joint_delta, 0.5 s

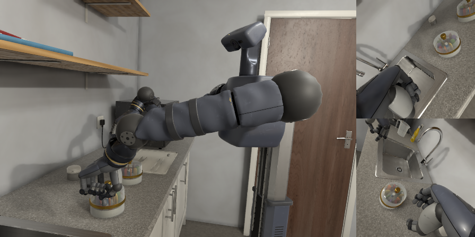R joints 50 20 -40 110 43 -93 21, 534 -37 231, 0 4 -100, 82 57 2, 37, tips 15 21 124, 21 73 125, 4 72 125, -13 73 121, -28 75 109. L joints 104 66 -120 92 111 -39 -26, 566 338 173, -1 0 -100, -76 65 1, 0, tips 21 -44 80, 17 -48 124, 6 -44 74, -10 -40 66, -23 -38 60. Torso joints 840. Base. Camera 491 898 463, -17 -98 -13, -98 17 5

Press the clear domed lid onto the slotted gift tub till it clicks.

done
